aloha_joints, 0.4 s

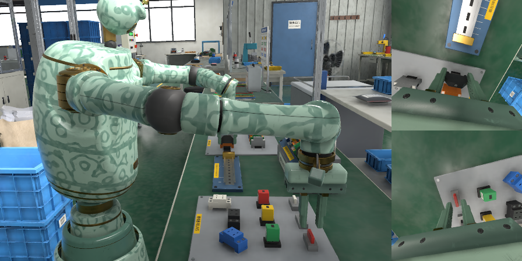R joints 99 42 -95 49 -118 101 67, 632 -419 57, -1 0 -100, -100 2 1, 21. L joints 93 44 -89 112 115 -106 11, 472 185 51, 0 0 -100, -100 1 0, 47. Torso joints 243. Base. Camera 445 -1066 427, -7 96 -26, 100 7 -3
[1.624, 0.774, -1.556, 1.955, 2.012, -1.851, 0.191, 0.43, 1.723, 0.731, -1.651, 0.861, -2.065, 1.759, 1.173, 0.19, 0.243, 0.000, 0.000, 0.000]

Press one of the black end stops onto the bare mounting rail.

[1.663, 0.527, -1.588, 1.851, 2.037, -1.853, 0.334, 0.34, 1.724, 0.732, -1.651, 0.865, -2.066, 1.759, 1.175, 0.19, 0.243, 0.000, 0.000, 0.000]
